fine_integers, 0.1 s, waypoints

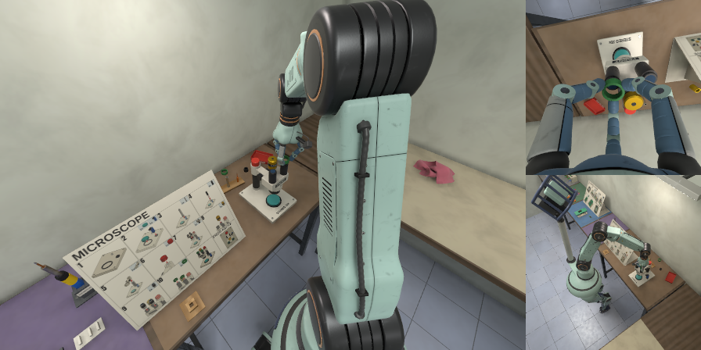R 365 -291 1065, 1 0 -100, 63 78 1, 28, tips 0 -22 146, 19 11 146, -19 11 146. Base. Camera 29 153 1543, 50 -49 -72, -70 -71 0
36465,-29075,106468,10447,29543,41,2817,0,-2196,14623,1895,1090,14595,-1937,1132,14601,0,0,0

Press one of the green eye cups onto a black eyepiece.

36483,-29077,106481,10447,29532,36,1361,0,-1436,14313,883,586,14186,-941,506,14106,40,-7,0
